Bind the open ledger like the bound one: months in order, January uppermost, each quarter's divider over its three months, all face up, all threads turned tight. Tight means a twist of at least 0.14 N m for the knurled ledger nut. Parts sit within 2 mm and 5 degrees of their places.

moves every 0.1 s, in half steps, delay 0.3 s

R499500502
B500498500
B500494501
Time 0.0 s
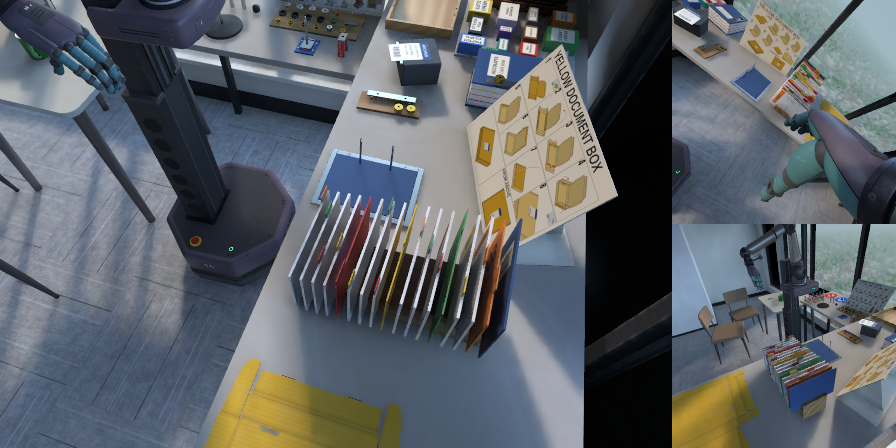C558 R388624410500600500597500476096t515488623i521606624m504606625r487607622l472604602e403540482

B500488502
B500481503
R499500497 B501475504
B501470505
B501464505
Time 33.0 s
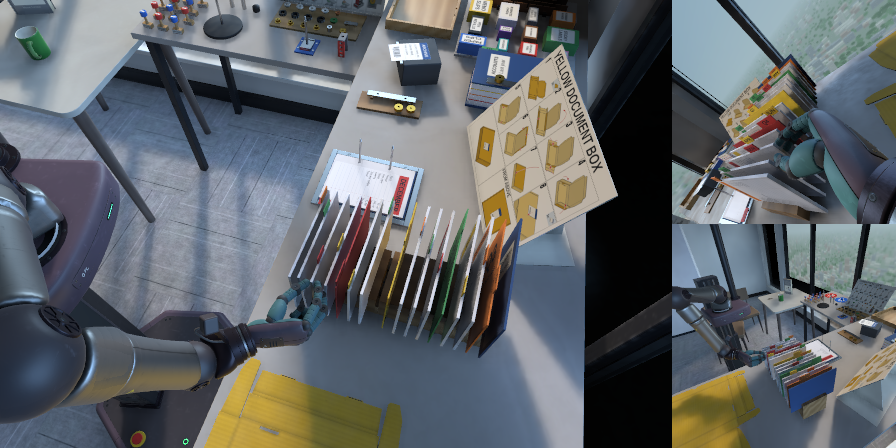C558 R484684334540514590591500459008t515536624i524559626m506559625r490540566l478539560e427596277

hold
Rt500504500i500494500m500495500
hold
Rt500505500i500493500m500495500
Rt501507497i499496498m500497498
Rt503522490i497489494m499490494r500500498l501500498
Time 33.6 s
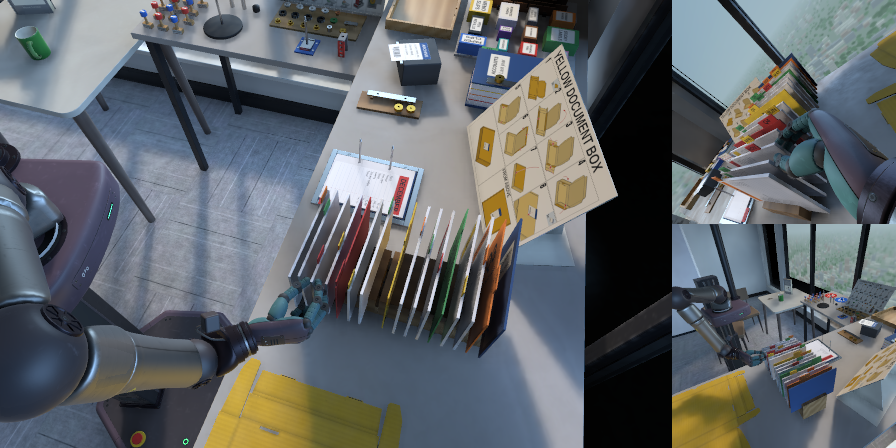C558 R484684334540514591591500460006t515537624i524558626m506558625r490540566l478539560e428596277

Rt505534481i496483491m499484490r500500497
Rt506537479i496481491m498483490r500500497l501500497
Rm501483490r500500497
Rr500500497l501500497
Rt505535480i497480490r500500497
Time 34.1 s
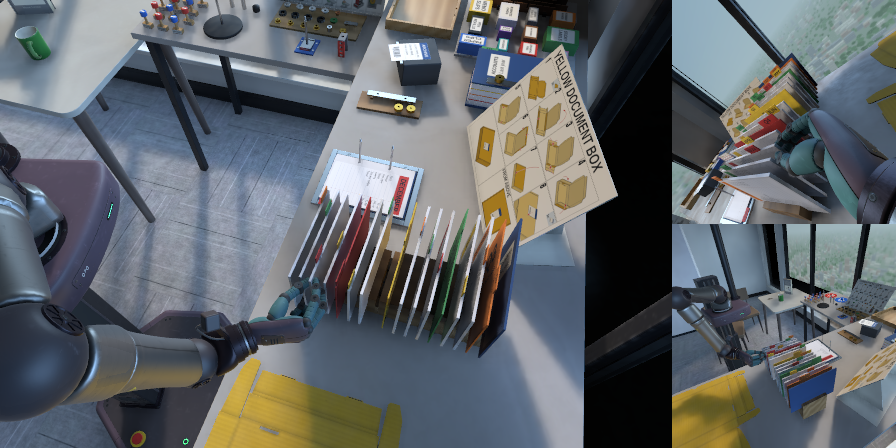C558 R484684335540514591591500459000t515540624i525554625m504555625r490540564l479539558e428596277

Rr500500497l500500498
Rr500501497l500500498
hold
Rr500501498l501499501
hold
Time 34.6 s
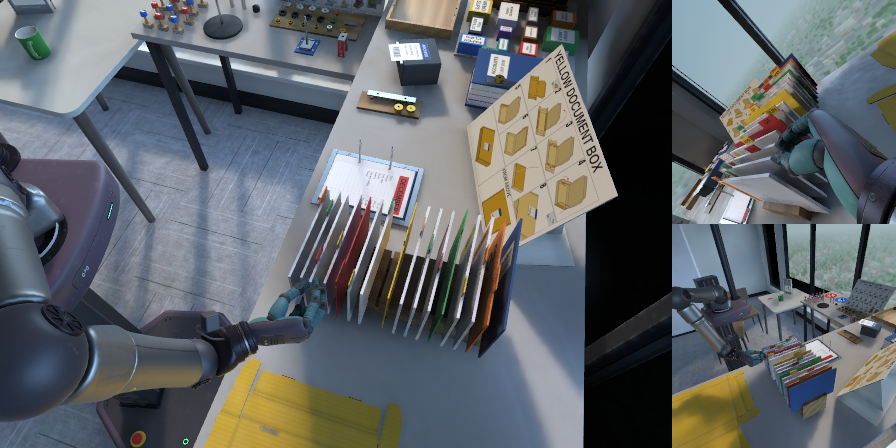C558 R484684334540514590591499459000t515541623i522554625m506555625r490540560l479539554e428596277

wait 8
R496494495
R493484489
R492466483
R490446482
R492418486
R495396492
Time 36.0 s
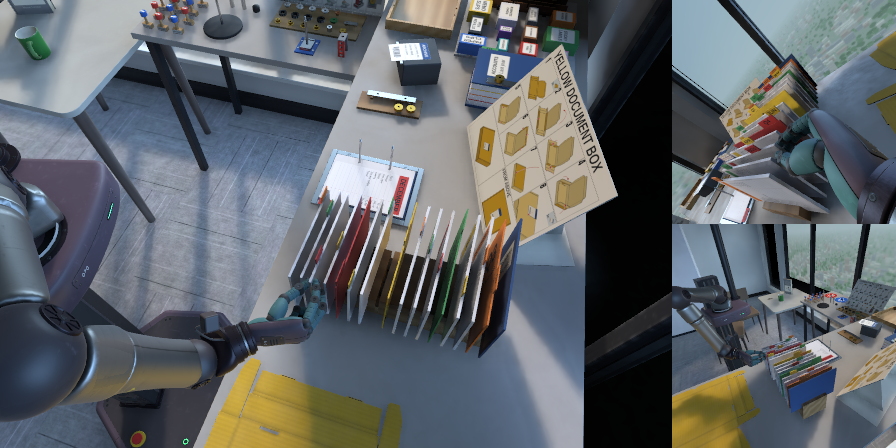C558 R484683334540514590591499459000t515541623i522554625m506555625r491541558l479538554e427595277

R497378498
R496368500503500499500
R497362501504500500500
R498364503506500501500
R498374503512502507500
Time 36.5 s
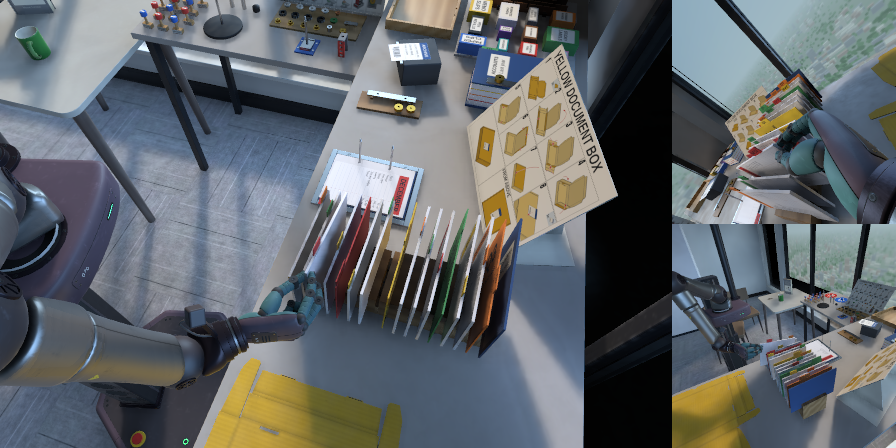C558 R483667331540515590591499459000t515541623i522554625m506554624r491541558l479538554e420579280

R500386507519506512500
R502408513529508518500
R503424521533510523500
R505442529538512526500
R505454538540514527500
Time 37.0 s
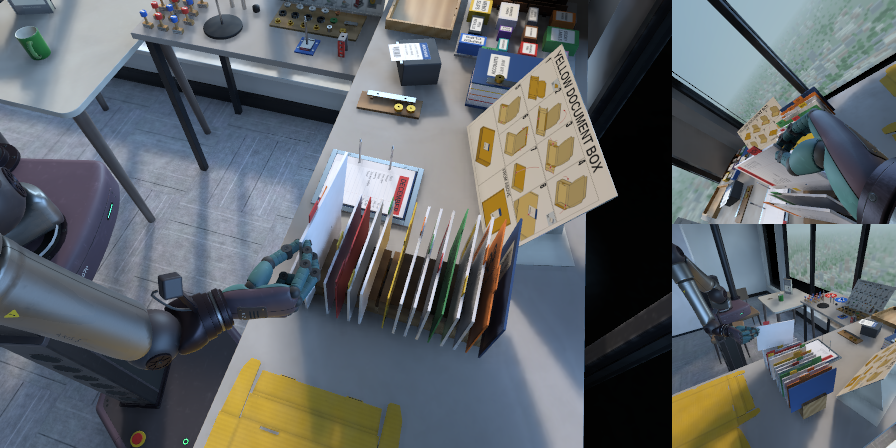C558 R483641331541511590591505458000t515541623i522554625m506554624r491541558l479538554e406555293

R507466546540516527500
R507474554539516529500
R508482559537516528500
R508490564536518529500
R507498568536518529500
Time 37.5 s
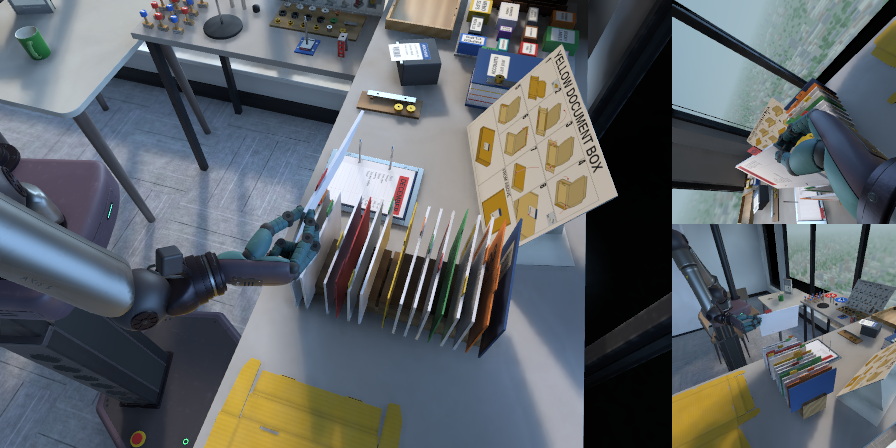C558 R485629337548496588584531455000t515541623i522554625m506554624r491541558l479538554e399546304

R508506571536520529500
R507512572536522529500
R506516574533522530500
R504520578533522530500
R504524580531524529500
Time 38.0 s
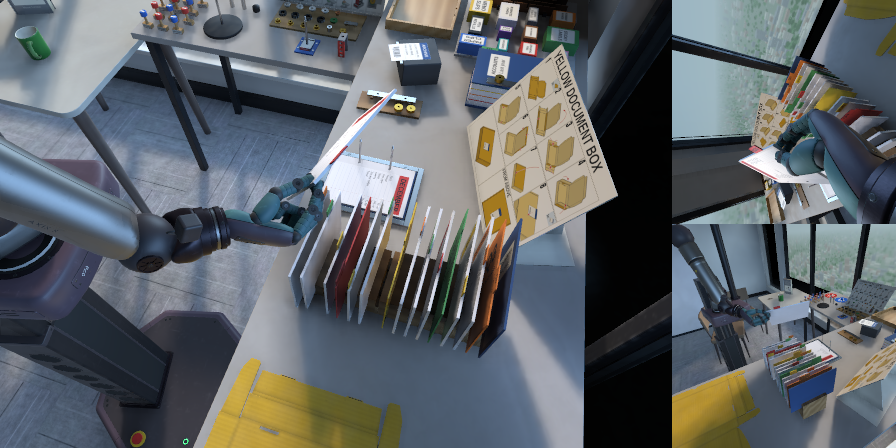C558 R488626348559487580571555456000t515541623i522554625m506554624r491541558l479538554e398542313

R503530582531526529500
R505532583530528531500
R504538585529530530500
R503542586527532529500
R501548590526534526500
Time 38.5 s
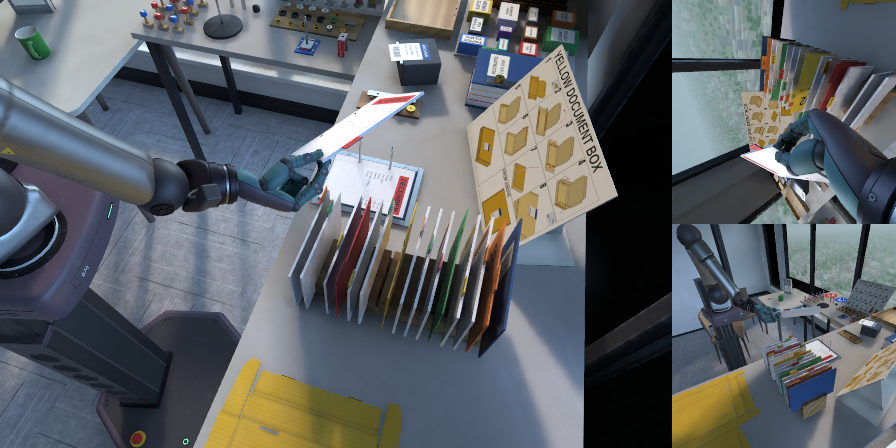C558 R490630363574483565551577462000t515540624i522554625m506554624r491541558l479538554e403542320

R501552593525536525500
R498560595524538522500
R495566596522540521500
R492574596520544517500
R490578592517546511500
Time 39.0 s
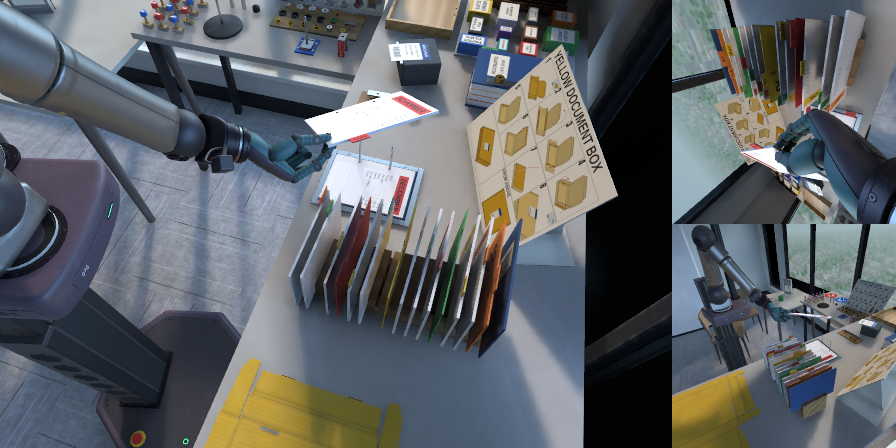C558 R493640382590489543525592472000t515540624i522554625m506554624r491541558l479538554e415546332

R486586590515546507500
R482592586513546501500
R476598577510546495500
R471600566509546489500
R467592553507540488500
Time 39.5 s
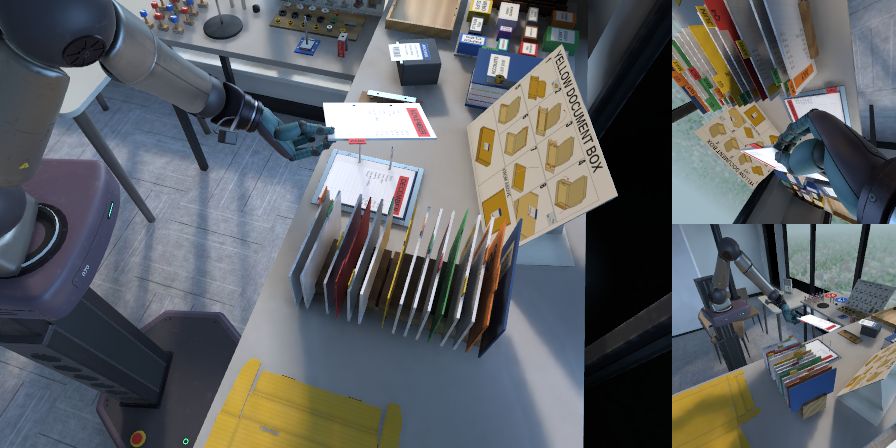C558 R493653399599494516509597479000t515540624i522554625m506554624r491541558l479538554e433561350

R471578539505532489500
R479552522504520490500
hold
hold
hold
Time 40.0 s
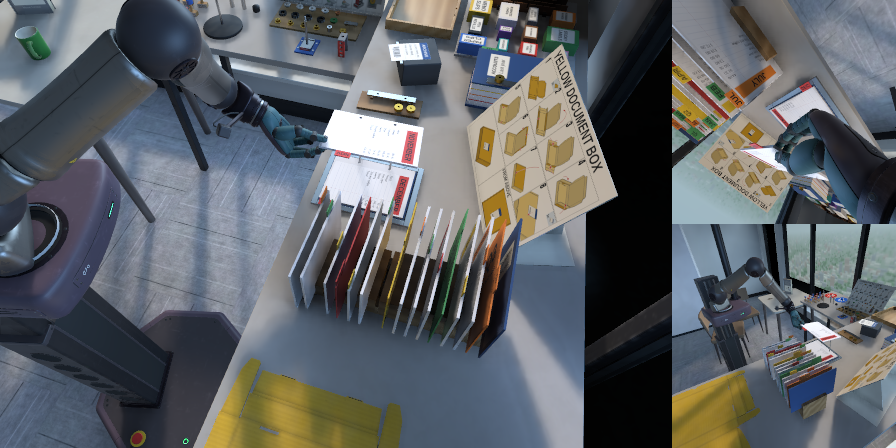C558 R488674413598490483507598484000t515540624i522554625m506554624r491541558l479538554e442584373

hold
hold
hold
hold
R498496496
hold
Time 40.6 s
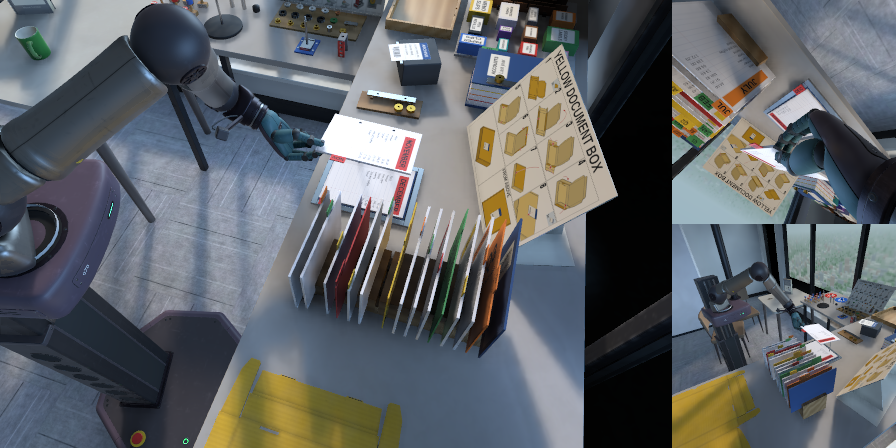C558 R487677414597488479509598484000t515540624i522553625m506554624r491541558l479538554e443589377

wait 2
R499516494503500499500
R503534492506500499500e505524510
R503546492e507530511
R501544494504500500500e506532513
R498532496
R498516496
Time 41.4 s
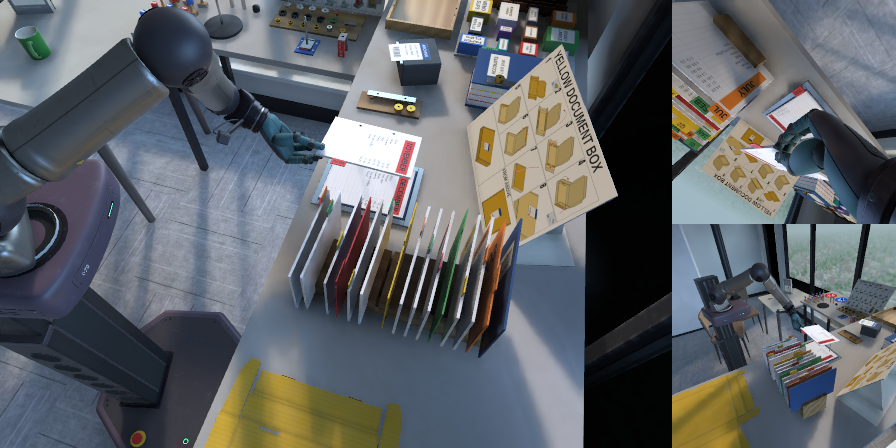C558 R487680413597488478509599486000t515540624i522553625m506554624r491541558l479538554e443590377

hold
hold
hold
R498500499501500498500
R498504499
R498508499
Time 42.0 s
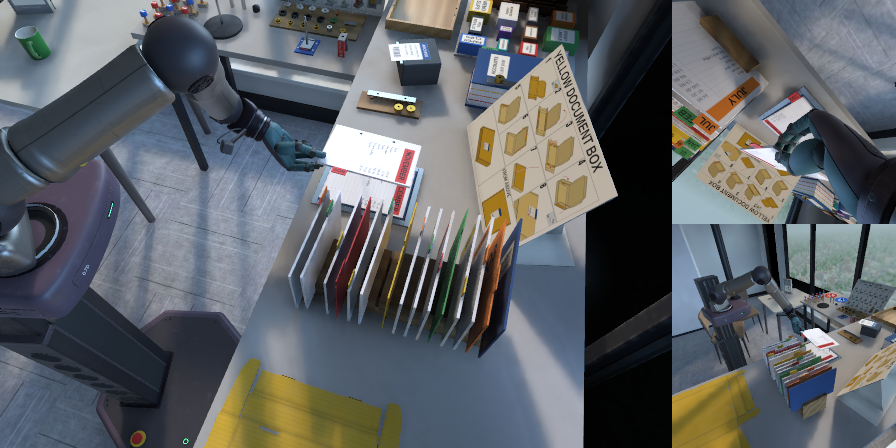C558 R488686413597489478508599487000t515540624i522553625m506554624r491541558l479538554e444594379

R498512499
R498514499
R497516498
R497518498
R497522498
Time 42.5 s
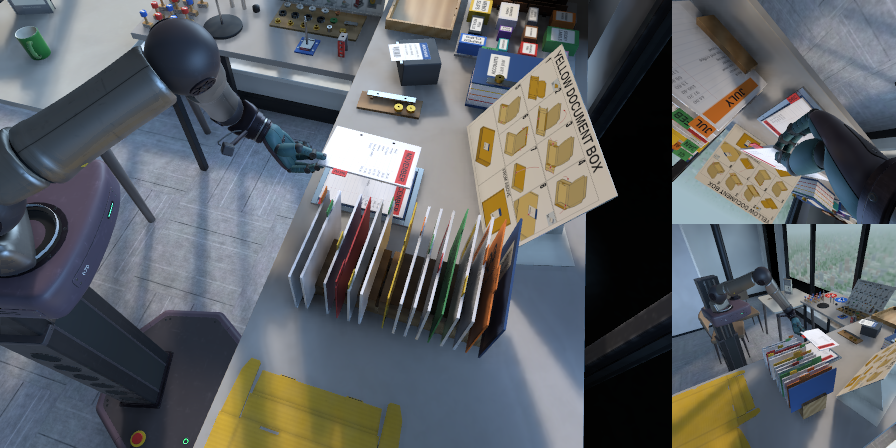C558 R488687413597489478508599487000t515540624i522553625m506554624r491541558l479538554e444595379

R498532499
R499542497
R498552496
R498554496500500500500
R497550498496502510500
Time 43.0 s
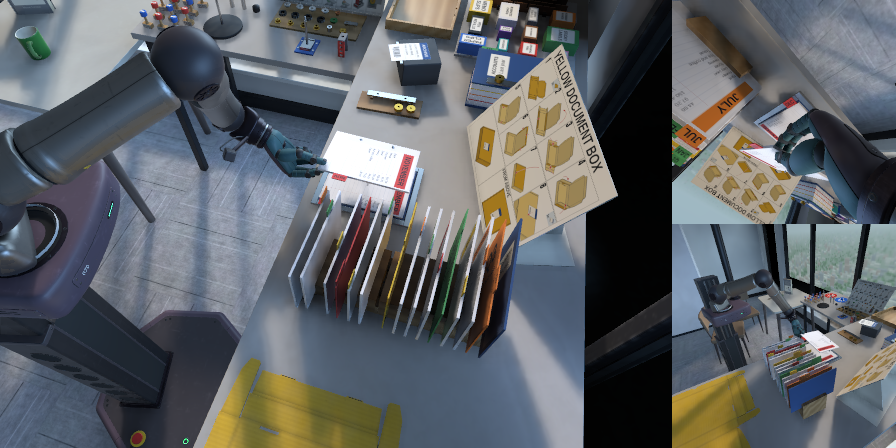C558 R488692413597489478508599487000t515540624i522553625m506554624r491541558l479538554e445599380

R497542498491504518500
R497530501487506529500
R497522501482506536500
R497516501479508541500
R497514501478508543500
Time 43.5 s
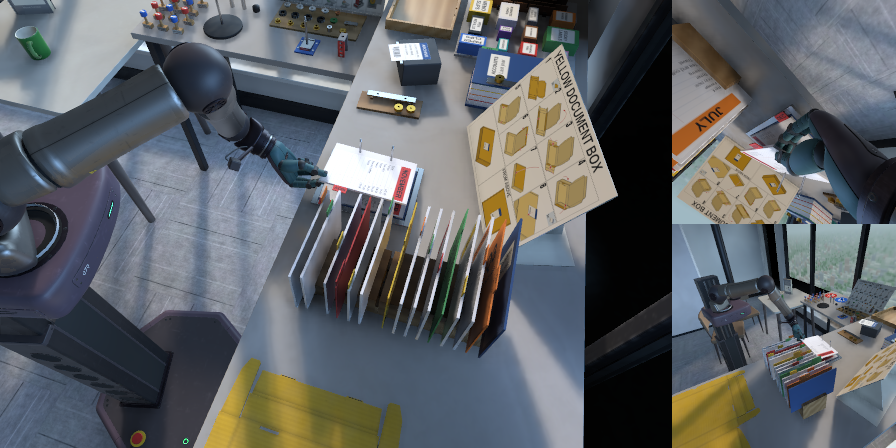C558 R488703413597494477502599484000t515540624i522554625m506554624r491541558l479538554e446607382

R497512501479508541500
R497510501482508536500
R497508498487506525500
hold
hold
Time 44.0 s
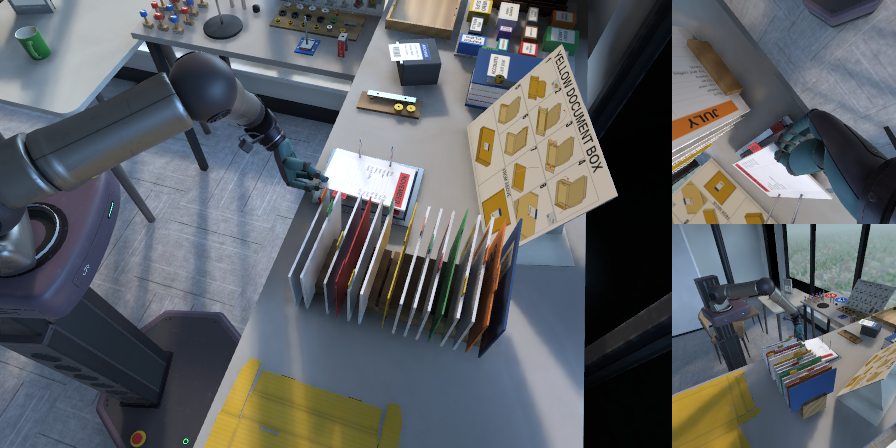C558 R488707414594517471474592471000t516541624i522555626m506553624r491541558l479538554e447609380

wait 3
R497496498t501519492i499488496m500492496
R495494497t500499500i500499500m500499500
R488492500t500498500i500502500m500502500
R479490503t500496500i499504500m500504500
R465490511t499495500i500505499m500506500r500500502l500500501
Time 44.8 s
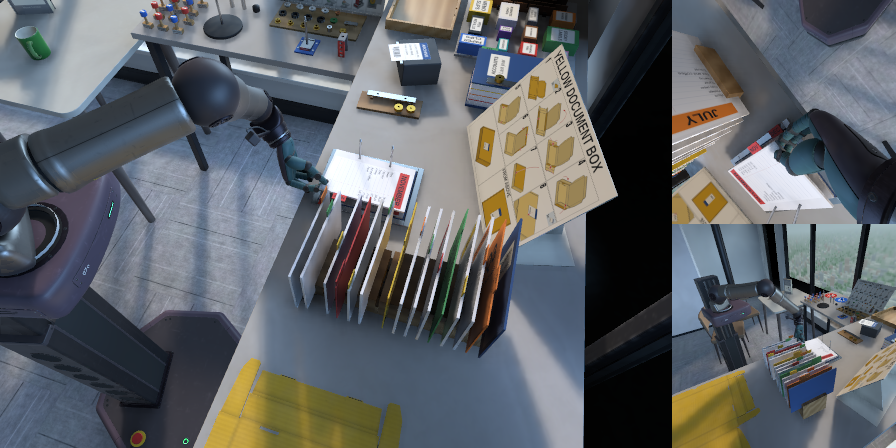C558 R488709413592524469466588468000t517541623i522557626m506553624r491541558l479538554e448611379

R456492515i501503499m500506501r500500504l500500503
R462496512t499497501r500499503
Ri502499500
R490498501t499499500i501499500r499500502l500500501
Rr499500502l500500501
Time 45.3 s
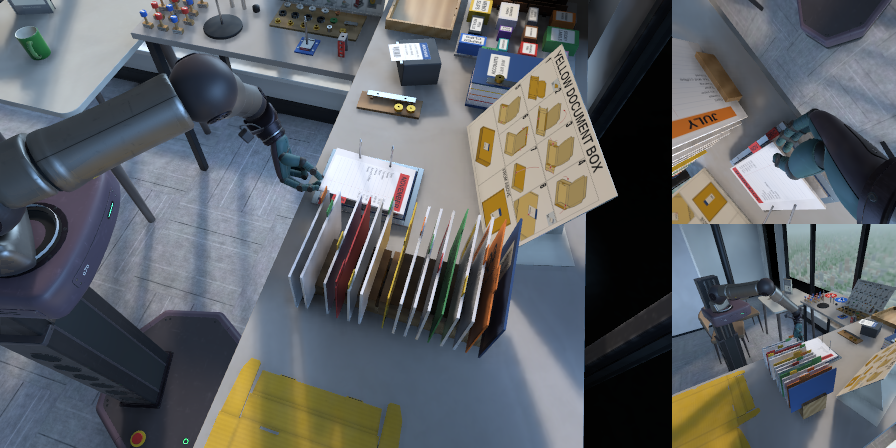C558 R483707415592524468466588468011t516534624i522562626m506559624r491541560l479538555e447610381

R497498498r500500502l500500501
Rr500500502l500501501
R499494497500498500500r500500503l500501502
R505470496501490498500t500505499i500497499m500498499r500500502l500501501
R512442491500478496500t500502500i500497500m500498500
R520408487500464493500t500507498i499496499m500497499
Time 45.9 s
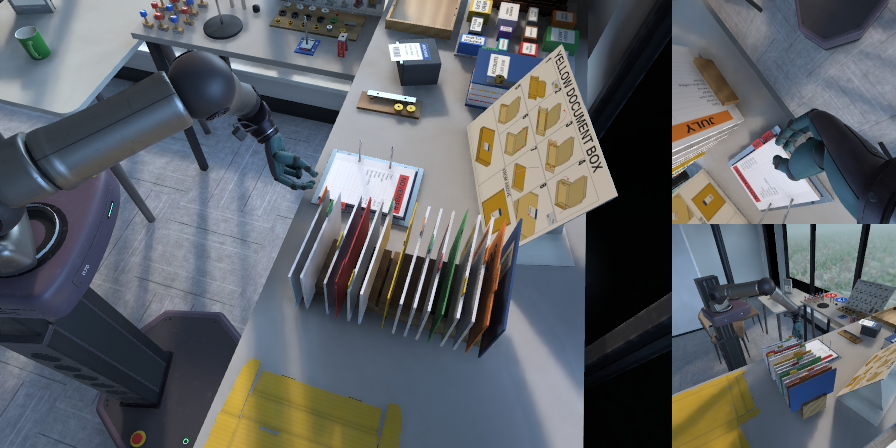C558 R480707416592524468466588468014t515533624i524562626m506561625r490540564l479538558e446610382

R526384481497452489500t500498500i500501500m500501500r500500501
R533370473497444486500t500505498i500497499m500498499r500500499l501500499
R534366467496440483500t500496501i501502501m500502501r500500501l501500500
R538366458494440480500t500503500i500498500m500498500r500500499
R540366447493440477500t501509497i499496498m500496498r500500497l500500498
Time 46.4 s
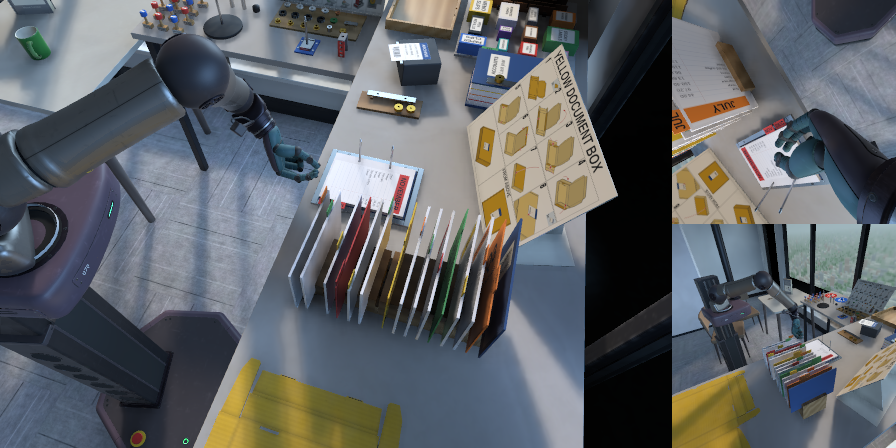C558 R484695415597521484475589463006t515537623i523558625m506559624r490540566l478539559e447597376

R543368435491442473500t501513495i499493497m500493497
R546370422490442470500t499495502i500503501m500502501r500500502l500500501
R548378407489446468500t499490504r500500502l500500502
R548386396488448467500r500500502
R549398382484452464500r500500501
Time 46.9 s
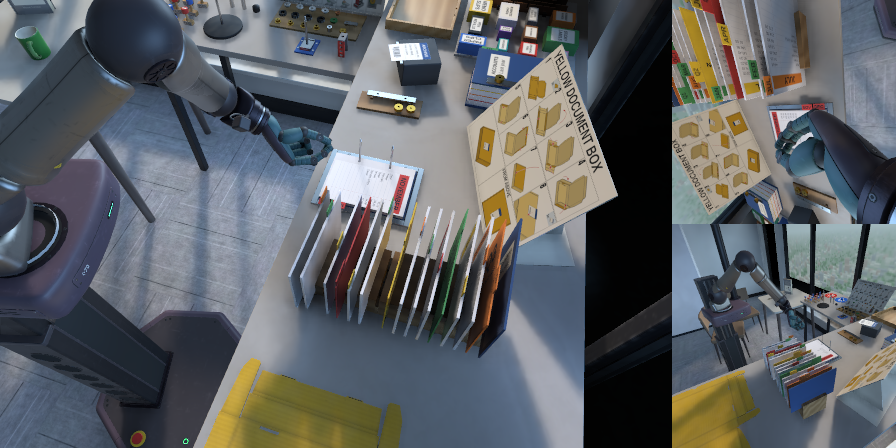C558 R492668408597507525505589455000t516544621i523554623m506555623r490540563l479539557e440571358

R550410373481454462500t500499500
R550426362479456461500
R547440355477460462500
R545456347475462461500
R545470344472466462500
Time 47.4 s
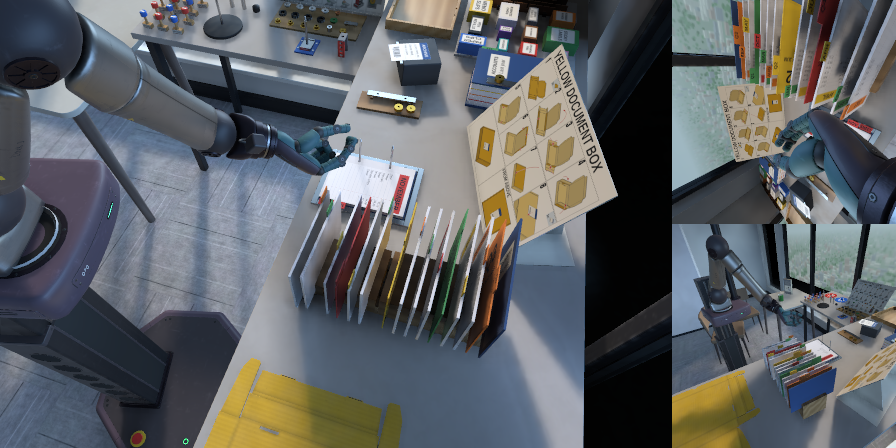C558 R503645389581490557541579455009t515535625i523559625m506559625r490540566l479539559e427554334

R542486340468468461500e485536387
R541498339465472462500e494544400
R540512341460474461500e501550411
R539526343458478462500
R536540346454480464500
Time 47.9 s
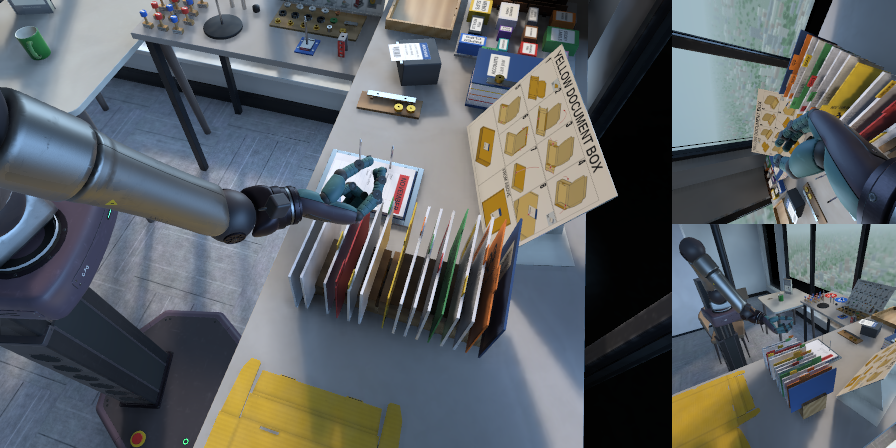C558 R512636360561484578570556457009t515535624i523559625m506559625r490540566l479539559e421556309

R535552352450482467500
R534566361450486471500
R534580373452490475500
R533598393462492481500
R533612420473496486500
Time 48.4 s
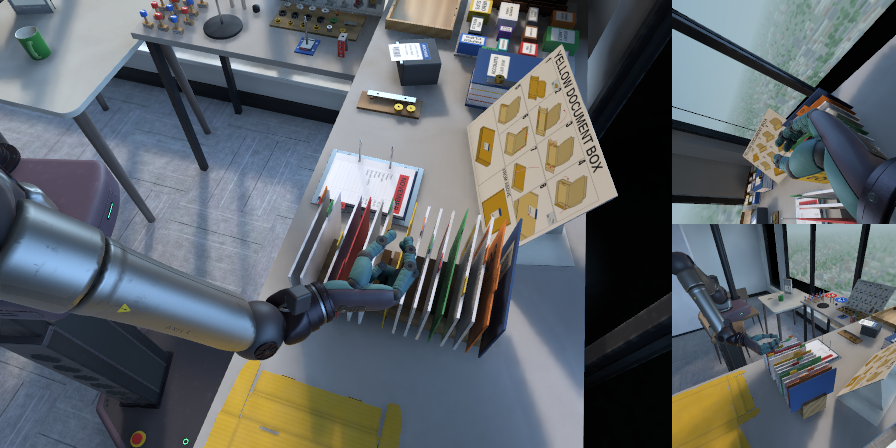C558 R520641328545495589587523457009t515535624i523559625m506559625r490540566l479539559e423568293

R531618453484498492500
R528610485490500496500
R522588506
R514562518
R507534516498500499500
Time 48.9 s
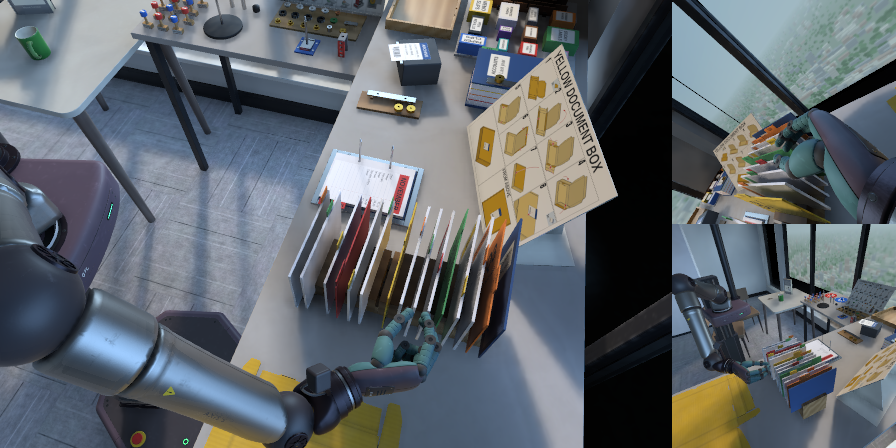C558 R527661308540512591591501460009t515535624i523559625m506559625r490540566l479539559e431587285

R501516510
R500504504
hold
hold
hold
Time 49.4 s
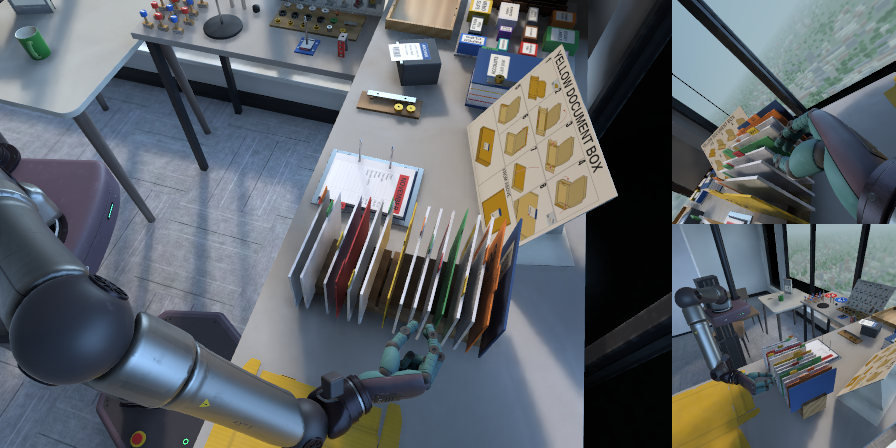C558 R530674309540514591592499460009t515535624i523559625m506559625r490540566l479539559e436598285

hold
hold
R498498503
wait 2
R500500512
R503500521
R506500532
R508500536
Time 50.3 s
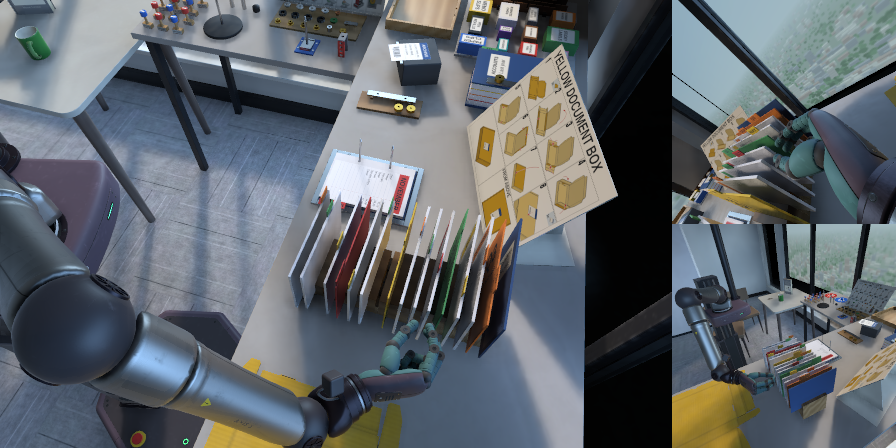C558 R531674310540514591592499460009t515535624i523559625m506559625r490540566l479539559e436598285

R508500533
R506500528
R503500518
hold
hold
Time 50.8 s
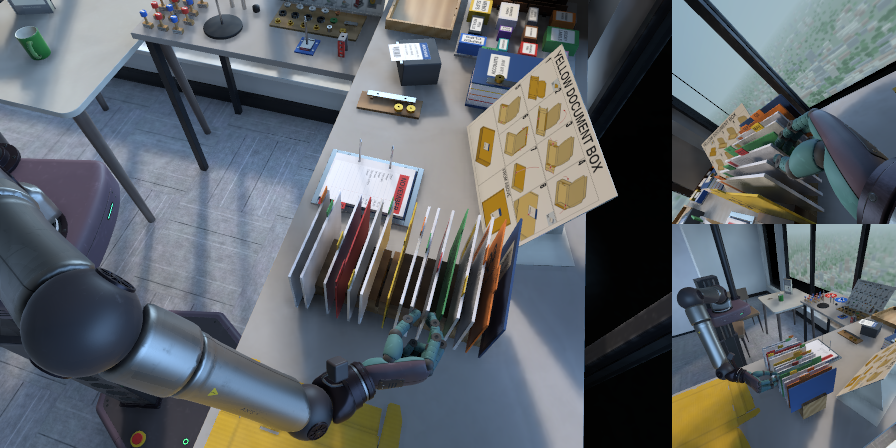C558 R532675315540514591592499460009t515535624i523559625m506559625r490540566l479539559e437598287

Rt500497501
R498498503
hold
Rt500503500i500495500m500496500
Rt500504500
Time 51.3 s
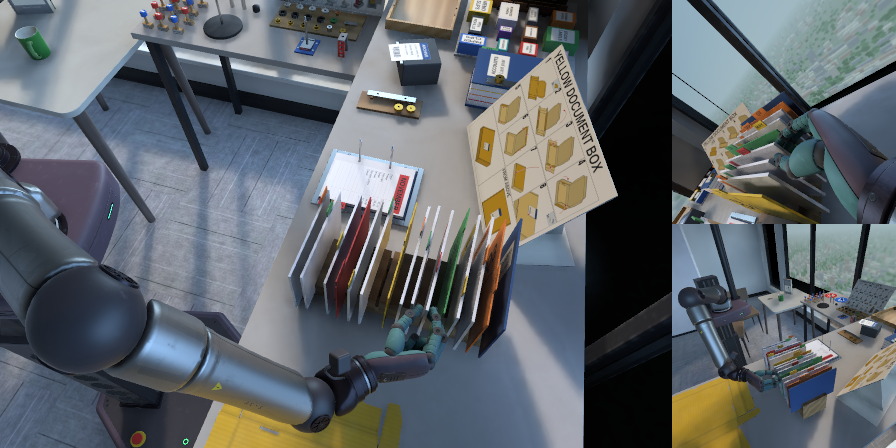C558 R533675317540514591592499460008t515536624i523559625m506559625r490540566l479539559e438598287

R498498503t500504500i500495500m500496500
Rt500501500i500499500m501500500
Rt501514495i499492497m500493497r500500499l500500499
Rt503528486i497486493m499487492r500500497l501500497
Rt505537478i496481490m498482489
Rr500500497l501501497
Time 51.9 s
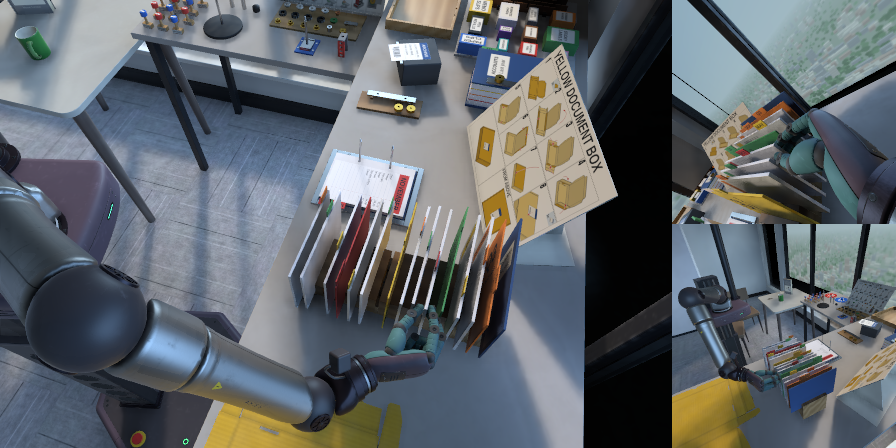C558 R533675317540514591592499460003t515538625i524556626m506557626r490540566l479539559e438598288

Rt506535480i497480491m498482490r500500497
Ri500480490r500500497l500500498
Rr500500497l500500498
hold
Ri498480491r500501497l500501498
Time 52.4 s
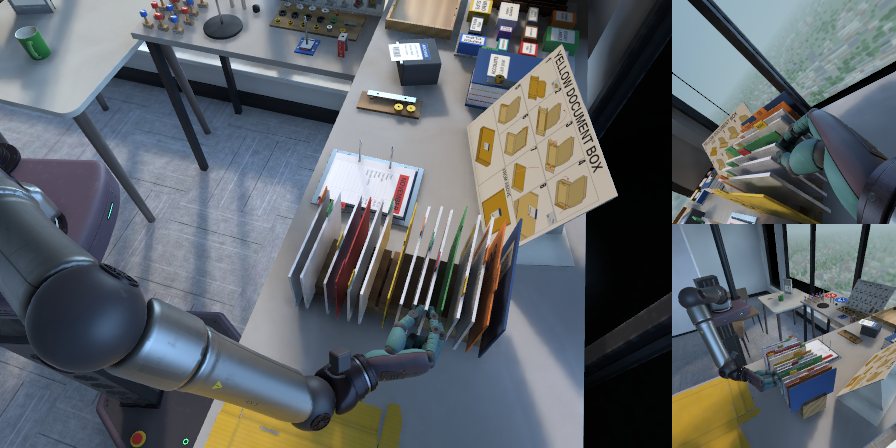C558 R533675317540514591592499460000t514542623i519555625m507555624r490540562l479540556e438598288

Rl502498501
hold
hold
hold
hold
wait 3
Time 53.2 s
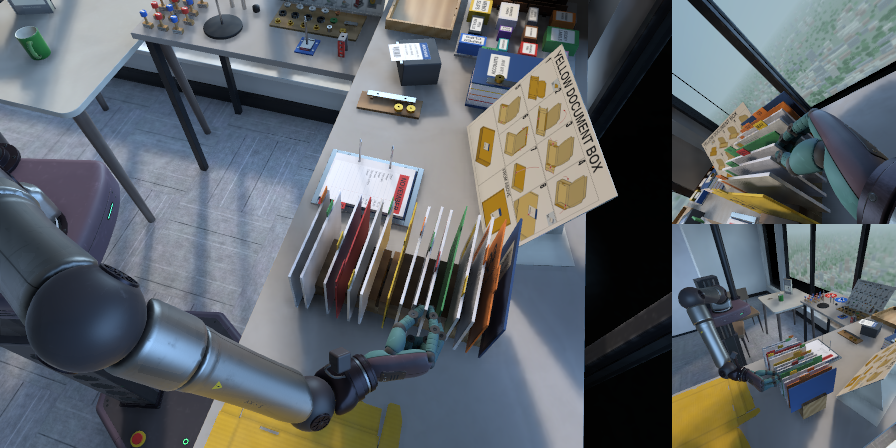C558 R533675317540514591592499460000t515541623i521554625m507555625r491541558l480538554e438598288

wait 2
R496492495
R493482489
R492462483
R491440480
R493412484
R494390491
R496372495503500499500e460408515
R496360500e455406519
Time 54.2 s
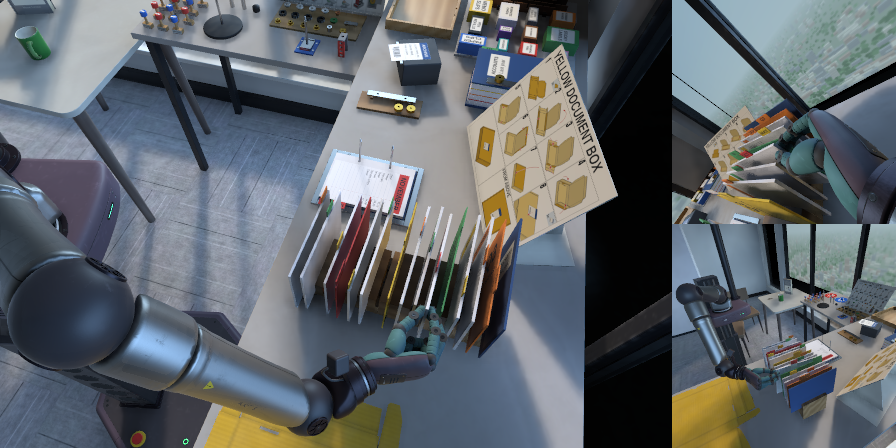C558 R532669315540514590591499460000t515541623i521554625m507555624r491541558l480538554e436594287

R496358502504500500500
R497360505508502503500
R496374510516504508500
R495388516526506511500
R491410525535508515500
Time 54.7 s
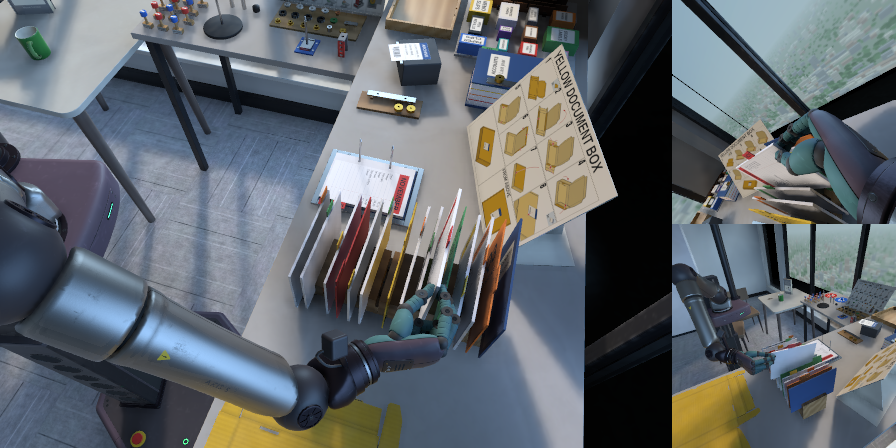C558 R532643314540513590591500459000t515541623i521555626m507554624r491541558l480538554e429576291

R490428536541510518500
R485446547544510520500
R481462557546512521500
R476476565545512523500
R473486570545512523500
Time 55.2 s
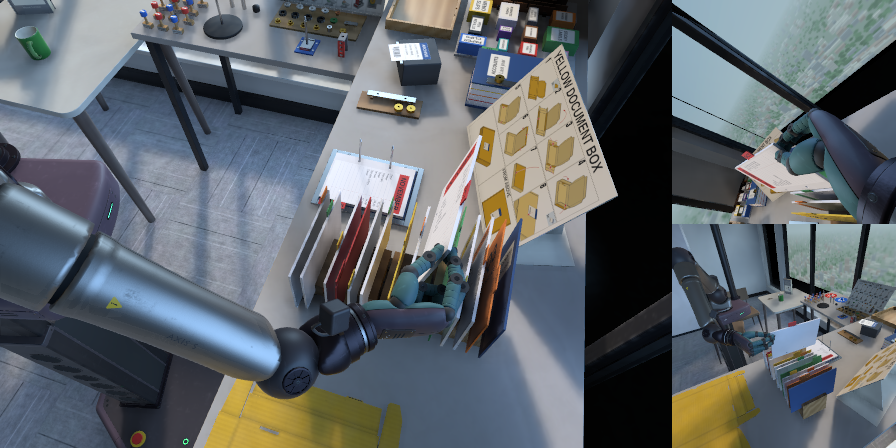C558 R531623318544499590588517456000t515541623i521555626m507554624r491541558l480538554e421562297

R471494574544512525500
R470502578544514525500
R468510582543514526500
R466514585543516526500
R463520586540516527500
